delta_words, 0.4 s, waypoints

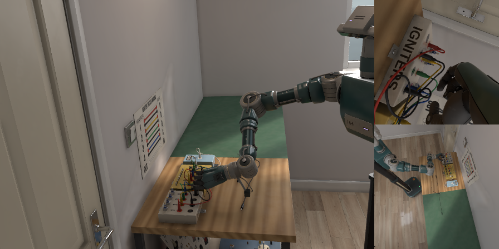R -19 749 1343, -65 37 67, -72 -1 -69, 11, tips 17 29 107, 17 66 107, 6 43 74, -10 41 66, -22 40 58. Base. Camera 851, -3 34 94, 100 8 0

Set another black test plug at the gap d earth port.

R right 25 up 65 near 27 cw 1 close 1t500500500i500499500m500500500r500500500l500499501 B500500500
